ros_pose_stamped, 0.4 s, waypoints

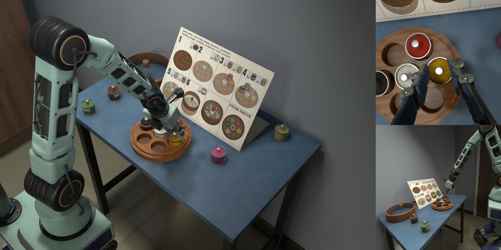R 485 36 79, 41 7 -91, 17 -99 0, 36. Base. Camera -178 -636 1053, 52 48 -71, 68 -74 0
pose: {position: {x: 0.4854, y: 0.0362, z: 0.0793}, orientation: {x: -0.974, y: -0.083, z: -0.211, w: 0.017}}
gripper: {position: 0.0359}
base: {forward: 0.0000, left: 0.0000, turn_left: 0.000}

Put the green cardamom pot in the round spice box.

pose: {position: {x: 0.4838, y: 0.0364, z: 0.0891}, orientation: {x: -0.974, y: -0.083, z: -0.211, w: 0.017}}
gripper: {position: 0.0357}
